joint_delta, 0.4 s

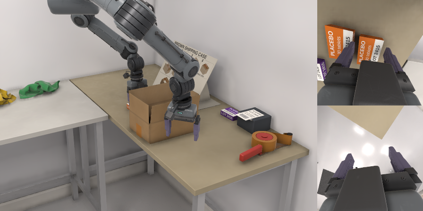R joints 72 55 -117 99 -42 -11 57, 396 -306 223, 4 13 -99, 95 -32 0, 94. L joints -26 31 -5 84 -38 -39 -9, 206 368 50, 6 -9 -99, -85 -53 0, 78. Torso joints 777. Base. Camera 305 -1720 972, 0 91 -41, 100 0 1

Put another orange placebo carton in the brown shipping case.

L534487469425543531458497 B500500500
